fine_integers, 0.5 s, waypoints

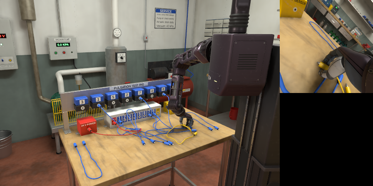R 93 -441 834, -7 -5 -100, -88 -47 8, 28, tips 14 19 104, 18 59 105, 4 60 105, -11 60 102, -23 62 92. Base. Camera 436 759 1414, -4 -96 -28, -100 4 0
9271,-44072,83367,26282,-15828,-501,2765,1449,1937,10431,1792,5942,10532,356,5982,10512,-1058,6005,10181,-2285,6214,9158,0,0,0

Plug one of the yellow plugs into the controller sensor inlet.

9268,-44041,83465,26292,-15804,-545,1824,1204,2358,10426,1792,5442,10532,356,5482,10512,-1059,5606,10182,-2285,5714,9158,0,6,3
